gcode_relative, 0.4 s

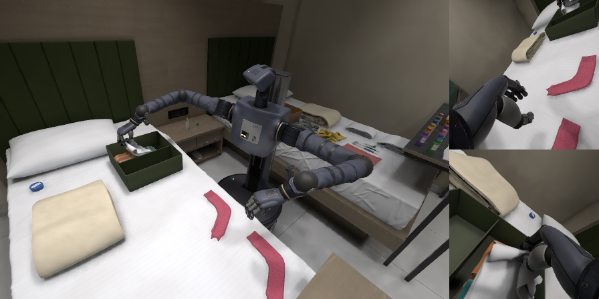R 549 -574 724, 15 -4 -99, 97 -21 15, 2, tips 11 37 124, 22 52 126, 5 55 127, -13 50 123, -27 48 110. L 531 290 800, 11 -13 -99, -62 76 -17, 38, tips 15 -20 124, 21 -73 125, 4 -73 125, -13 -74 122, -27 -76 109. Base. Camera 1055 478 1437, -68 -47 -56, -60 79 7

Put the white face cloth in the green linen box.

T1 G91 G1 X10.1 Y-2.0 Z-13.6 A-0.3 B-1.5 C0.2 S0.0
